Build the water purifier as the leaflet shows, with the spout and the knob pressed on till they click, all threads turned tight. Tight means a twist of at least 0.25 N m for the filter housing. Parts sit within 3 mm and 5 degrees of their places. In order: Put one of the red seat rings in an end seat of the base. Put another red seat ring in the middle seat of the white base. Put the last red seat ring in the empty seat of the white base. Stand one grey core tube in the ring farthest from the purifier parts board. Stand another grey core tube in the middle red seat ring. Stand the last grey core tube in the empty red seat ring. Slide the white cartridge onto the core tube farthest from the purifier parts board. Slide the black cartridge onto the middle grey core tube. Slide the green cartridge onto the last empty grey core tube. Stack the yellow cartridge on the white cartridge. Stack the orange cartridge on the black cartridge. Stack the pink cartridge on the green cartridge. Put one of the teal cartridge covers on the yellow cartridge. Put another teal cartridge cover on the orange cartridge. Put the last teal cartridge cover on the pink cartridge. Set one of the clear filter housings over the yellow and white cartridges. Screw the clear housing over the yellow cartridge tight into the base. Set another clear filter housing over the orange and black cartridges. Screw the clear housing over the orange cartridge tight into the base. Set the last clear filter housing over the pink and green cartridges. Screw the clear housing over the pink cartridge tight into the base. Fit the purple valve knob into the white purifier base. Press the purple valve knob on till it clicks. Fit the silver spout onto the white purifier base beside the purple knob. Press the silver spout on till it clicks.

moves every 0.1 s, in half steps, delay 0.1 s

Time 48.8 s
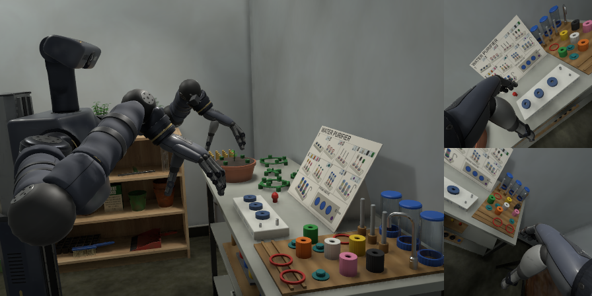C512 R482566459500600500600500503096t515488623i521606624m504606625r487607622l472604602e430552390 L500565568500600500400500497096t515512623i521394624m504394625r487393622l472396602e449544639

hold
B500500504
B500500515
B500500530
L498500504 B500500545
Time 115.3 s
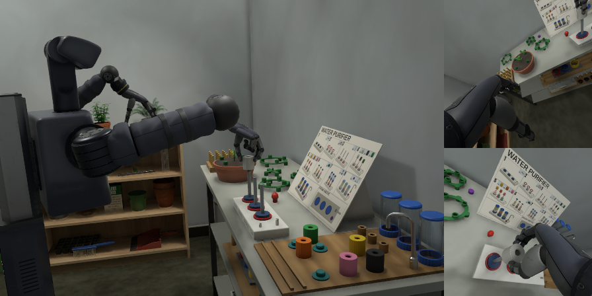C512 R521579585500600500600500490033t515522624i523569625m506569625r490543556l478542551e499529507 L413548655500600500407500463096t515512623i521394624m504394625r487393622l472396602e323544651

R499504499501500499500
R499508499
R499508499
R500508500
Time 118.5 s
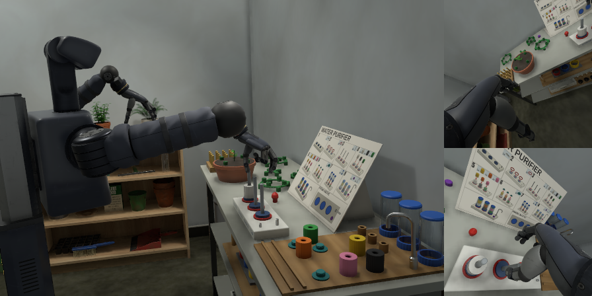C512 R530585568501600501599499483063t515508624i524585625m506586626r490541565l478539559e503532493 L413548655500600500407500463096t515512623i521394624m504394625r487393622l472396602e323544651

R555494405499512501500r500499501
R553494407500512500500e497502422
R552496405500512500500e493496426
R554494404500512500500
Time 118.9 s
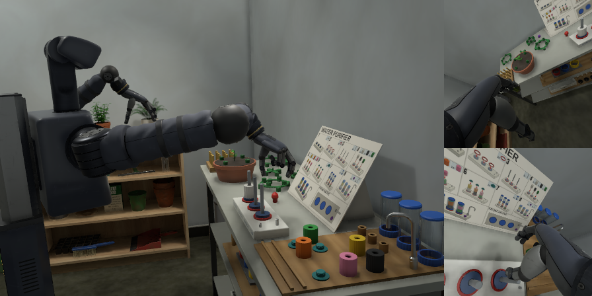C512 R542584548500600501597500475063t515508624i524585625m506586626r490540566l478539559e503533476 L413548655500600500407500463096t515512623i521394624m504394625r487393622l472396602e323544651

R554494404500512500500
R554496404500512500500
R554496404500512500500
R554496404499512499500e484502450
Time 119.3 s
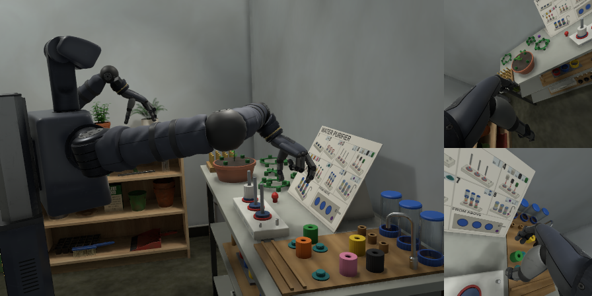C512 R553583528500600501594500466063t515508624i524585625m506586626r490540566l478539559e501534461 L413548655500600500407500463096t515512623i521394624m504394625r487393622l472396602e323544651

R552496405499512499500
R553494407500512500500
R555494405500514500500
R554496404500512500500
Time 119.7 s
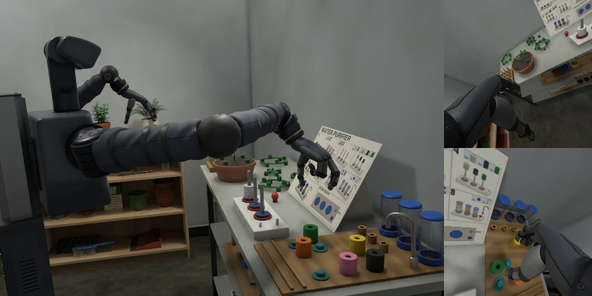C512 R565582507500600501591500458063t515508624i524585625m506586626r490540566l478539559e497535450 L413548655500600500407500463096t515512623i521394624m504394625r487393622l472396602e323544651

R554496404500512500500e486500472
R554494404499512499500
R552496405499512499500
R551512407500514500500
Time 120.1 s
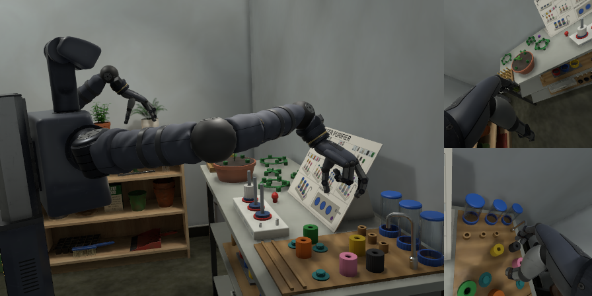C512 R576581487500600500587500450063t515508624i524585625m506586626r490540566l478539559e495536445 L413548655500600500407500463096t515512623i521394624m504394625r487393622l472396602e323544651

R550528412500514500500
R541548429499510499500
R530564446499506499500
R519578467e505522503
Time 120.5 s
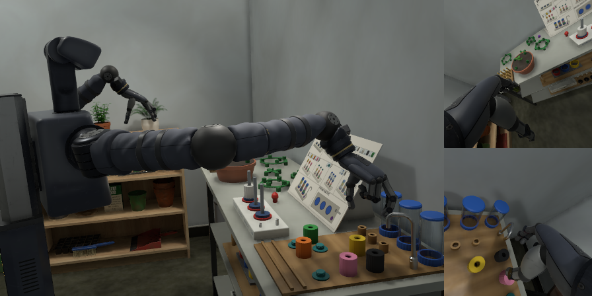C512 R586588470500600500582500443063t515508624i524585625m506586626r490540566l478539559e494539443 L413548655500600500407500463096t515512623i521394624m504394625r487393622l472396602e323544651

R511582482e503520503
R505574493e504520504
R500560497e504518504
R500534500
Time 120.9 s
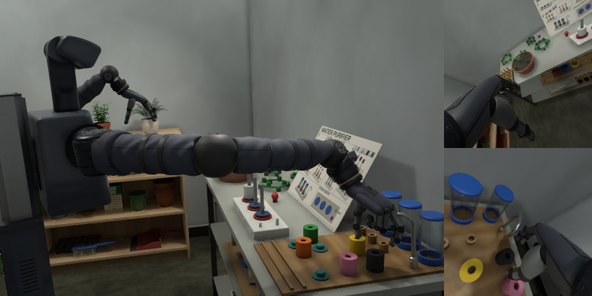C512 R588605466500600500582500442063t515508624i524585625m506586626r490540566l478539559e495544444 L413548655500600500407500463096t515512623i521394624m504394625r487393622l472396602e323544651

hold
hold
R499498501
R499502501t500505500i500496500m500496499
R500514500i500495500m500495499
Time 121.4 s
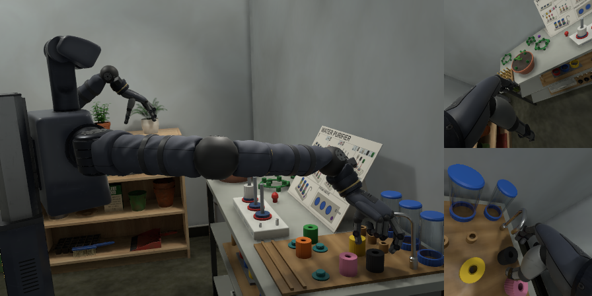C512 R588607466500600500582500442063t515508624i524585625m506586626r490540566l478539559e495545444 L413548655500600500407500463096t515512623i521394624m504394625r487393622l472396602e323544651

R501526499t500505500i500495500m500495500
R501530499t500504500i500495500m500495500
R500526500t500504500i500495500m500495500
R500518500t500504500i500495500m500495500
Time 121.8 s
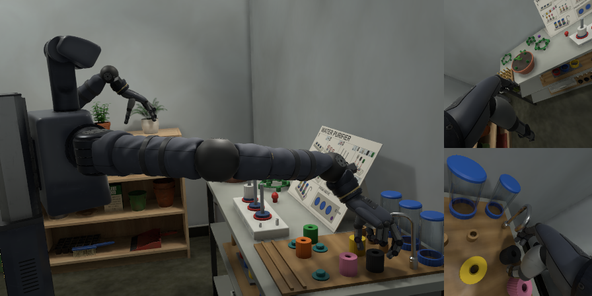C512 R588612466500600500582500443052t515513624i524580625m506580625r490540566l478539559e496547445 L413548655500600500407500463096t515512623i521394624m504394625r487393622l472396602e323544651

R500512500t500504500i500495500m500495500
Rt500504500i500495500m500495500
Rt500504500i500495500m500495500
Rt500504500i500495500m500495500
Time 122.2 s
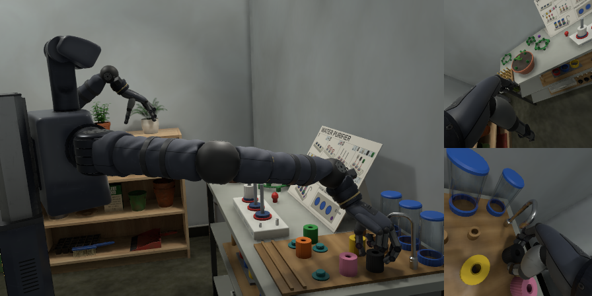C512 R588615466500600500582500442041t515518624i524573625m506574625r490540566l478539559e496548446 L413548655500600500407500463096t515512623i521394624m504394625r487393622l472396602e323544651

Rt500504500i500495500m500495500
Rt500500499i500499500m501500500
Rt500506499i499498499m500498499
R500496500t501512498i499496499m500496498r500500497l501500498
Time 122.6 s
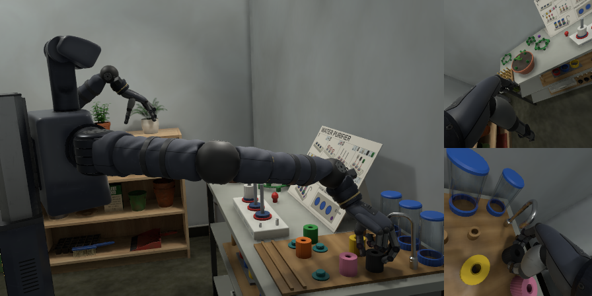C512 R588615466500600500582500443036t515519624i524570626m506570625r490540566l478539559e496548446 L413548655500600500407500463096t515512623i521394624m504394625r487393622l472396602e323544651

R500488500t501516498i499494499m499494498
R499466501t501514497m500494498r500500497l501500497
R497446503t501514497i499492498m500492498r500500497
R495434507i499491498r500500497l501500498
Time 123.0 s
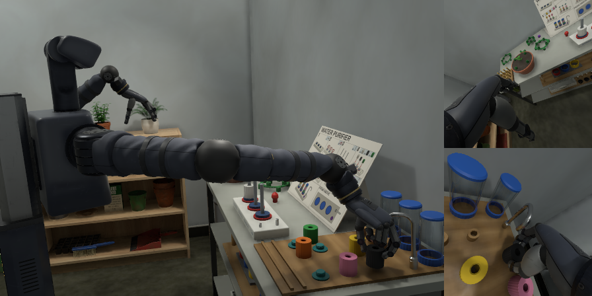C512 R588610466500600500582500442033t515522624i524570626m506570625r490540563l479539557e496547445 L413548655500600500407500463096t515512623i521394624m504394625r487393622l472396602e323544651

R491434514r500500497l500500498
R486436520i499492498r500500497l500500498
R481440530t501512498i499494499m500494498l500500498e499476499
R469444549500492500500t501510498i500495499m500495498r500501497l500501498e495474494
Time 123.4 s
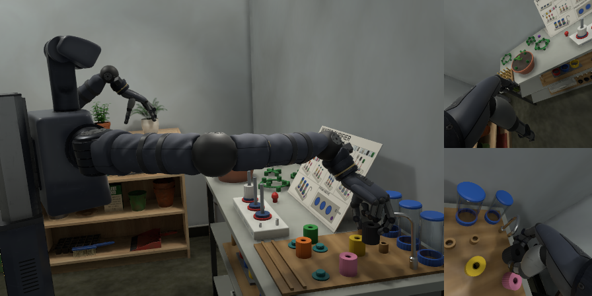C512 R586596470500600500582500443033t515521624i524569625m506570625r490540559l479539554e495543443 L413548655500600500407500463096t515512623i521394624m504394625r487393622l472396602e323544651

R457448568500486500500l500501498
R446462581500484500500
R443474589500484500500t501512498i499494499m500494499r499501499l500501499
R441484593500486503500t501513497i499493498m500493498l500501499
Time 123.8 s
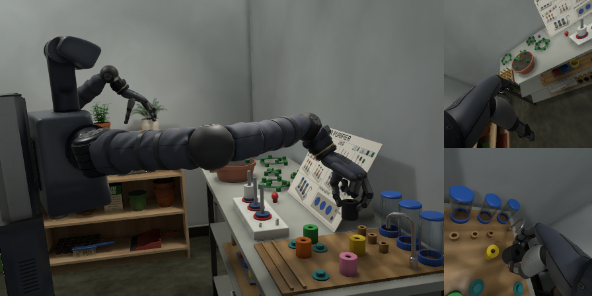C512 R576587484501600500587499450033t515521624i524569625m506570625r490541557l479540552e494539442 L413548655500600500407500463096t515512623i521394624m504394625r487393622l472396602e323544651

R441486596500486503500t501515497r499501499e509488519
R439488594501486501500r500502499e511484525
R439486594500486500500t501513498i499494499m499494498e513484529
R438488593500486500500t501510498i499495499m499495498e514486533
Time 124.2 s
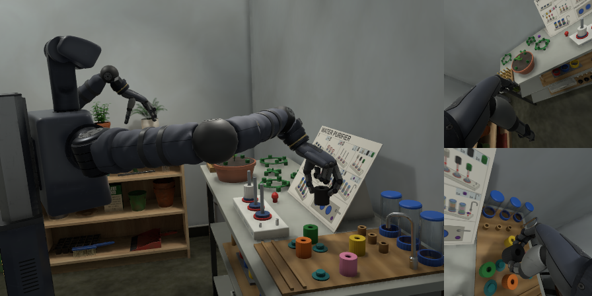C512 R563584504500600500591500460033t515521624i524569625m507570625r490542556l478541551e495537445 L413548655500600500407500463096t515512623i521394624m504394625r487393622l472396602e323544651

R439486594501484501500e516484542
R441488593500484503500t501511498
R441486593500486500500m500495499
R439488594500486500500
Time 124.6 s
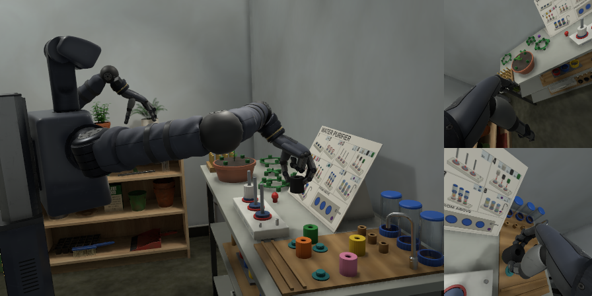C512 R550581524500600500595500470033t515521624i524569625m506570625r490543556l478541551e498534454 L413548655500600500407500463096t515512623i521394624m504394625r487393622l472396602e323544651

R439488594501486501500e514480560
R438488593501488501500
R441486593500490500500
R439490594500488500500
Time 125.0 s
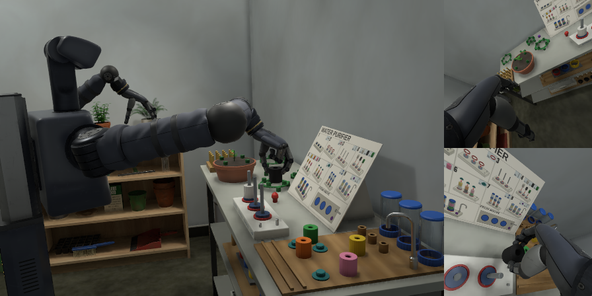C512 R537579544500600500598500479033t515521624i524569625m506570625r490543556l478541551e502530467 L413548655500600500407500463096t515512623i521394624m504394625r487393622l472396602e323544651

R441494590501488501500
R452502575501486501500e501492564
R464508556500486500500
R480506529
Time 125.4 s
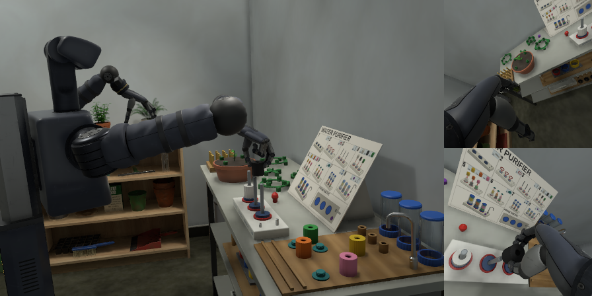C512 R526578562500600500599500488033t515521624i524569625m506570625r490543556l478541551e503529482 L413549655500600500407500463096t515512623i521394624m504394625r487393622l472396602e323544651

R492502509
hold
hold
R500504500
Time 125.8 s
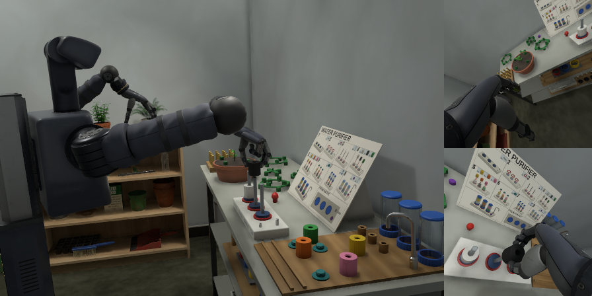C512 R524579564500600500600500490033t515521624i524569625m506570625r490543556l478541551e503529486 L413548655500600500407500463096t515512623i521394624m504394625r487393622l472396602e323544651

R500508500
R499508499
R499508499
R500508500
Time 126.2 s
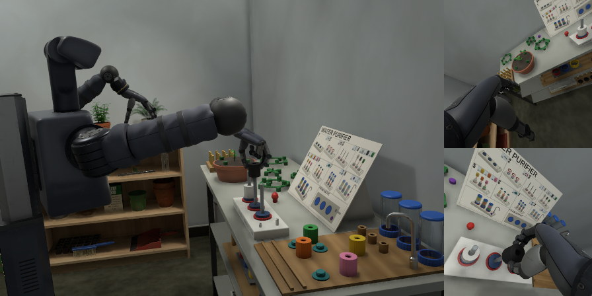C512 R524580564500600500600500490033t515521624i524569625m506570625r490543556l478541551e503529486 L413548655500600500407500463096t515512623i521394624m504394625r487393622l472396602e323544651

R500514500
R500536500
R501562499
R501580499e505532503
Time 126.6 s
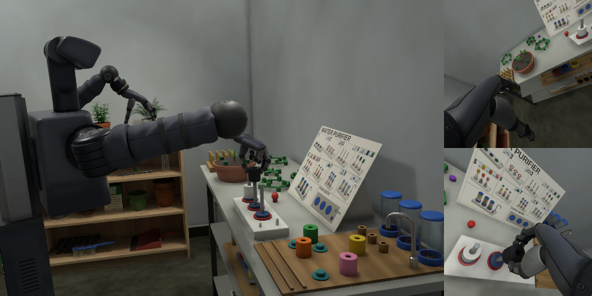C512 R524586564500600500600500491033t515521624i524569625m506570625r490543556l478541551e503531486 L413548655500600500407500463096t515512623i521394624m504394625r487393622l472396602e323544651

R500584500
R499574499
R499558499
R500534500
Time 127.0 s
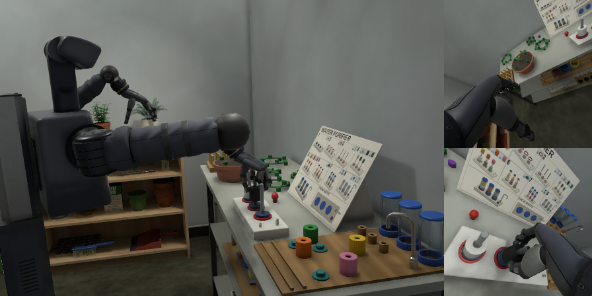C512 R524602564500600500600500491033t515521624i524569625m506570625r490543556l478541551e504539487 L413548655500600500407500463096t515512623i521394624m504394625r487393622l472396602e323544651

hold
hold
hold
Rt500508499i499496499m500496499
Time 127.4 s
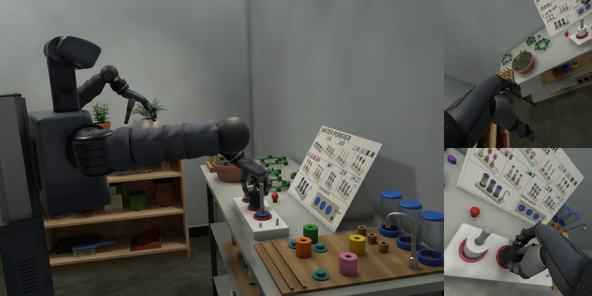C512 R524605564500600500600500490033t515521624i524569625m506570625r490543556l478541551e505541487 L413548655500600500407500463096t515512623i521394624m504394625r487393622l472396602e323544651

R500500500500498500500t500503500i500499500m500499500
Rt500499500i500501500m500501500
R500498500500500500500t500498500i500502500m500502500
R500496500500502500500t500497500i500504500m500504500
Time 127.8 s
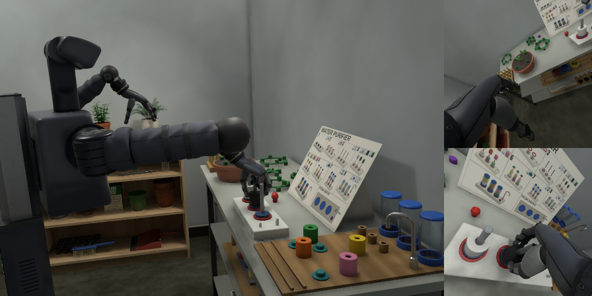C512 R524605564500600500600500491036t515519624i524570625m506571626r490543556l478541551e505541487 L413548655500600500407500463096t515512623i521394624m504394625r487393622l472396602e323544651

R500488500t500496500i500504500m500504500
R500468497t500489500i500513500m500512500r500498504l500500503
R503446495i500513500m500512500r500499504l500499503e498470491
R505434490r500498507l501498506e497462484
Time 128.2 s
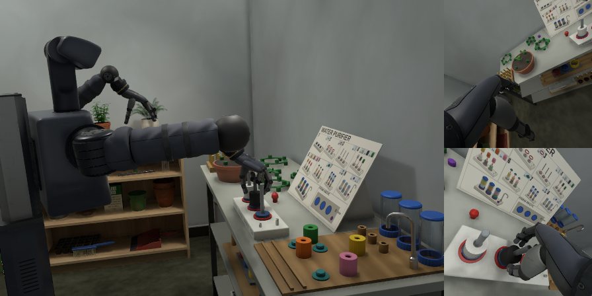C512 R524601564500600500600500490052t515512625i524579626m506579626r490542558l478541552e505540487 L413548655500600500407500463096t515512623i521394624m504394625r487393622l472396602e323544651

R509434484r500500504l500499503e495464480
R516440473r500500504l500500503
R523446463r500500502l500500502
R536460441r500500502
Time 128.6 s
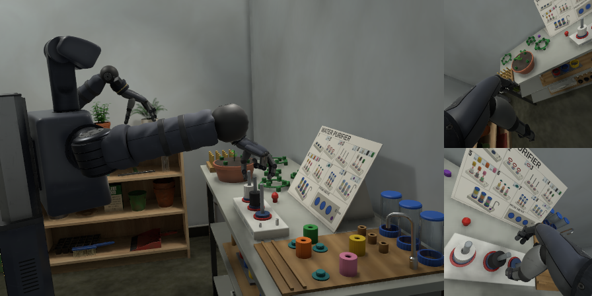C512 R527587560500600500600500490063t515507624i524586625m506585625r490541563l478540557e504533482 L413549655500600500407500463096t515512623i521394624m504394625r487393622l472396602e323544651

R547476420
R555498408r500499501l501500501
R558518405r500499501e485514414
R558534405e482520420
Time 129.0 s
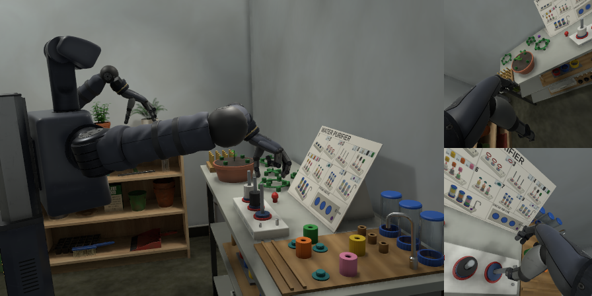C512 R537584543500600500600500490063t515507624i524586625m506585625r490541565l479540559e502533467 L413548655500600500407500463096t515512623i521394624m504394625r487393622l472396602e323544651

R556536407r500500501l500499501e479520425
R553540409
R553542409
R552554414
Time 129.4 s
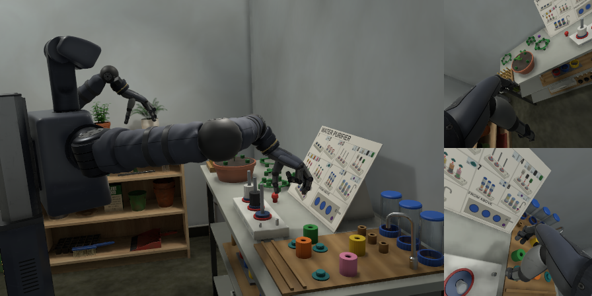C512 R549592524500600500600500491063t515507624i524586625m506585625r490540566l479539560e498537451 L413548655500600500407500463096t515512623i521394624m504394625r487393622l472396602e323544651

R547562420
R533562444
R519556467
R508534488
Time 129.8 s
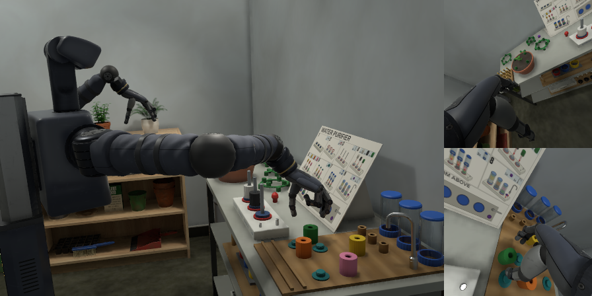C512 R557603510500600500600500491063t515507624i524586625m506585625r490540566l479539560e494543441 L413548655500600500407500463096t515512623i521394624m504394625r487393622l472396602e323544651

hold
R500500500
hold
Rt500504500i500496500m501496500
R500502500t500505500i500495500m501495500
R501506501i500495500m500495500e503494506
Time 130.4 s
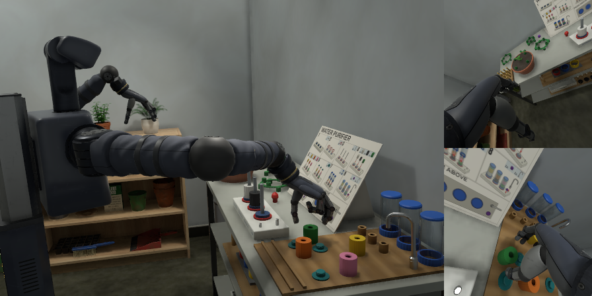C512 R558607508500600500600500490062t515508624i524585625m506585626r490540566l479539560e493545441 L413548655500600500407500463096t515512623i521394624m504394625r487393622l472396602e323544651

R501516501t500504500i500495500m500495500
R500522500t500504500i500495500m500495500
R499528499t500504500i500495500m500495500
R501524499t500504500i500495500m500495500
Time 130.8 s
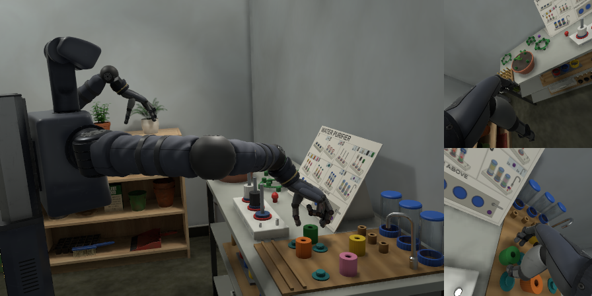C512 R558610508500600500600500490050t515513624i524578625m506578626r490540566l479539560e494545441 L413548655500600500407500463096t515512623i521394624m504394625r487393622l472396602e323544651

R500518500t500504500i500495500m500495500
R500512500t500504500i500495500m500495500
R500506500t500504500i500495500m500494500
Rt500505500i500495500m500494500
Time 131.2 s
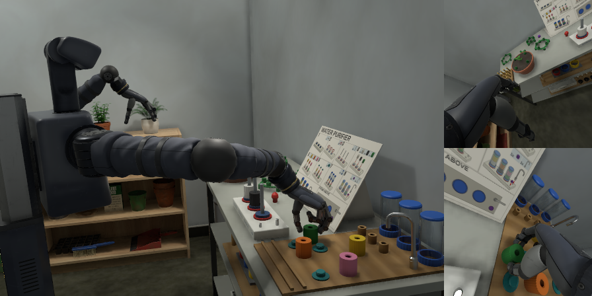C512 R558615508500600500600500491039t515518624i524572625m506572626r490540566l479539560e494546442 L413548655500600500407500463096t515512623i521394624m504394625r487393622l472396602e324544651

Rt500500499i500495500m500499500
Rt500501500i500499500m500498500
Rt500507499i499498499m500496498r500500499l500500499
Rt501514498i499496499m500494498r500500497l501500497
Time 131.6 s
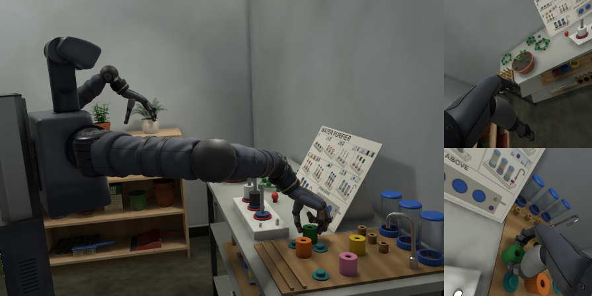C512 R559615508500600500600500490036t515518624i524568626m506569626r490540566l479539560e494546442 L413548655500600500407500463096t515512623i521394624m504394625r487393622l472396602e323544651

R500496500t501513498
R497488503i499495499r500500497l501501497
R483470520m500494498r500500497l501501497
R468452536r500500497
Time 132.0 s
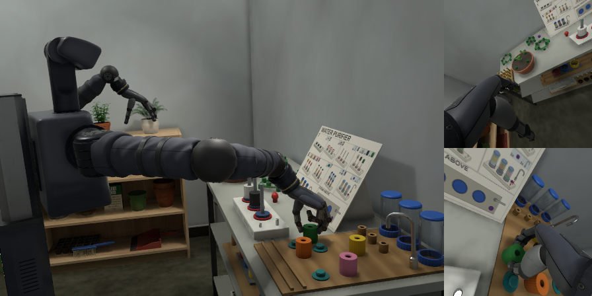C512 R558614508500600500600500490034t515520624i524568626m507568626r490540563l479539557e494546442 L413548655500600500407500463096t515512623i521394624m504394625r487393622l472396602e323544651

R456436553t500512498r500500497l500500498
R449430559t500513498i500494499r500500497l500500498e511472525
R446428562t501514498m499493498l500500498e514470531
R446428562t501514497i499493498r500501497l500501498e515468538
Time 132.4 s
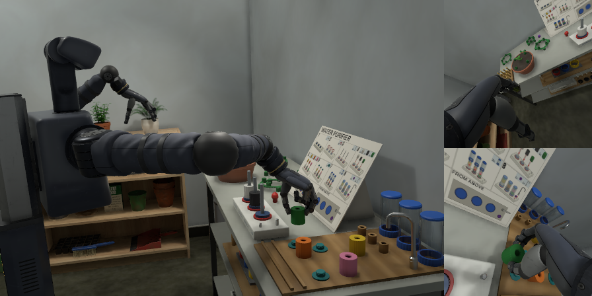C512 R550602518500600500600500490033t515520624i524568625m507568626r490540560l479540554e496542445 L413548655500600500407500463096t515512623i521394624m504394625r487393622l472396602e323544651

R447428561t501515497m499492497e515470540
R448430562m500492497l500501499e514468546
R447432564r499501499l500501499e514466552
R446438562e512466556
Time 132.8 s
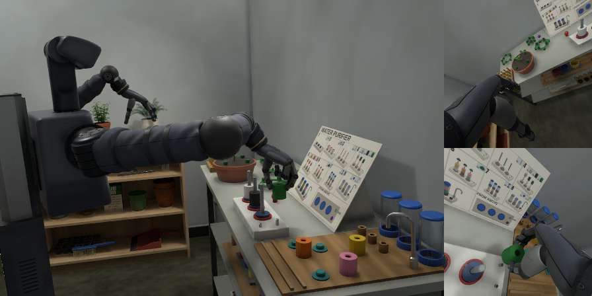C512 R539587531500600500600500490033t515520624i524568625m506568625r490541557l479541552e499535453 L413548655500600500407500463096t515512623i521394624m504394625r487393622l472396602e323544651

R453464553e510476547
R465492539r500502499e508486539
R482504522
hold
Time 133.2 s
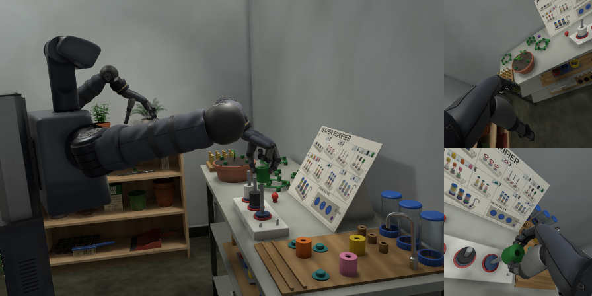C512 R529578542500600500600499490033t515520624i524568625m506568625r490542556l478541551e501530463 L412548655500600500407500463096t515512623i521394624m504394625r487393622l472396602e323544651

hold
hold
R500504500501500501500
R501508499
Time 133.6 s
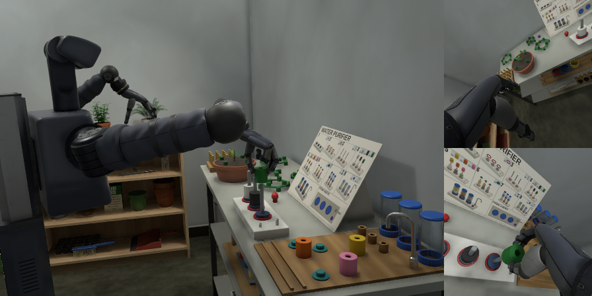C512 R528579543500600500600500490033t515520624i524568625m506568625r490543556l478541551e501530464 L413548655500600500407500463096t515512623i521394624m504394625r487393622l472396602e323544651

R501508499
R501508499
R500510500
R499514499
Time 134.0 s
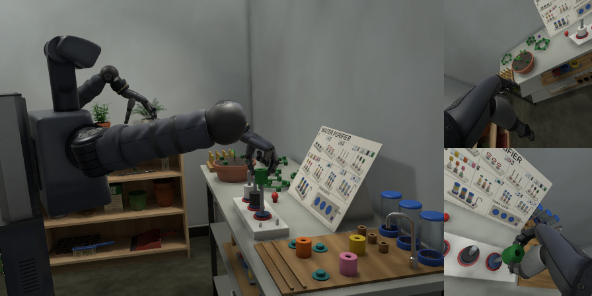C512 R528581543500600500600500490033t515520624i524568625m506568625r490543556l478541551e501531464 L413548655500600500407500463096t515512623i521394624m504394625r487393622l472396602e323544651

R499536499
R500560500
R500578500
R500584500e505532506
